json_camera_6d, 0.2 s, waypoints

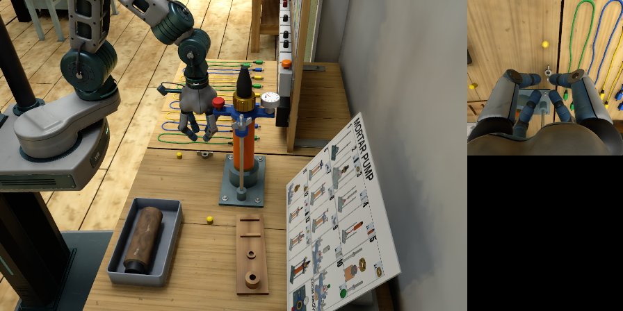R -93 -67 1110, 0 75 66, 77 -43 47, 29, tips 0 -24 158, 24 0 157, 0 24 158, -24 0 157. Base. Camera 794, -1 -74 -67
{"arm": {"position": [-0.093, -0.067, 1.110], "rotation": [-0.638, -0.510, 0.577, 0.770, -0.426, 0.474], "gripper": 0.029, "thumb": [0.000, -0.024, 0.158], "index": [0.024, 0.000, 0.157], "middle": [0.000, 0.024, 0.158], "ring": [-0.024, 0.000, 0.157]}, "base": [0.000, 0.000, 0.000]}

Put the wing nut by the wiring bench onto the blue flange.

{"arm": {"position": [-0.086, -0.057, 1.131], "rotation": [-0.637, -0.507, 0.580, 0.771, -0.432, 0.469], "gripper": 0.029, "thumb": [0.000, -0.024, 0.158], "index": [0.024, 0.000, 0.158], "middle": [0.000, 0.024, 0.158], "ring": [-0.025, 0.000, 0.158]}, "base": [0.000, 0.000, 0.001]}
